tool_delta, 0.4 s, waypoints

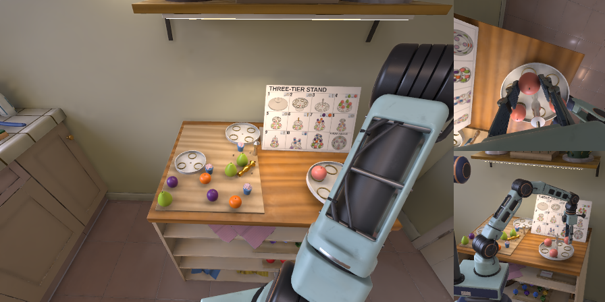R 491 498 480, -1 100 0, 49 0 -87, 49. Base. Camera 621, 0 67 74, 100 0 0

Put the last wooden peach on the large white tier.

R501498504500501499492 B501500500
